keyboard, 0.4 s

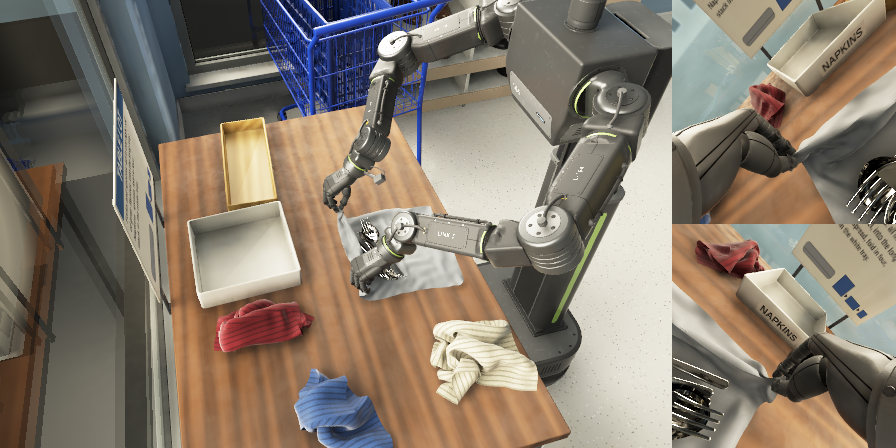R -30 1039 1010, -1 100 -1, -95 -2 -30, 0, tips 12 31 104, 18 43 105, 3 43 105, -11 39 102, -23 40 92. L 31 1035 764, -2 100 0, 98 2 20, 0, tips 12 -30 105, 18 -42 105, 4 -43 105, -10 -38 102, -24 -40 92. Base. Camera 1906, -2 74 68, 100 3 0

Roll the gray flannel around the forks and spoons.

R> d28 w7 L> d29 w6
